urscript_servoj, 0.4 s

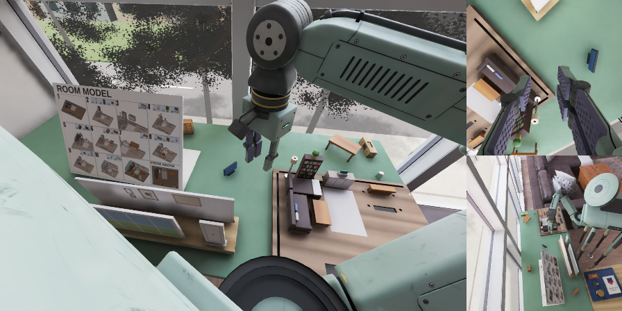R joints 46 114 -56 128 130 -99 108, 482 143 205, 1 -1 -100, 26 97 -1, 34. Torso joints 567. Base. Head 34 48. Camera 221 44 515, 55 37 -74, 56 -83 0
servoj([0.7942, 1.9973, -0.9747, 2.2262, 2.2663, -1.7359, 1.8820])
rq_move(183)
set_torso([0.567])
set_base([0.000, 0.000, 0.0000])
set_head([0.5937, 0.8378])

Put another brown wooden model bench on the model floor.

servoj([0.3435, 2.0041, -0.9958, 2.1715, 2.2585, -1.7437, 2.0176])
set_base([0.000, 0.000, 0.0001])
set_head([0.5909, 0.8371])
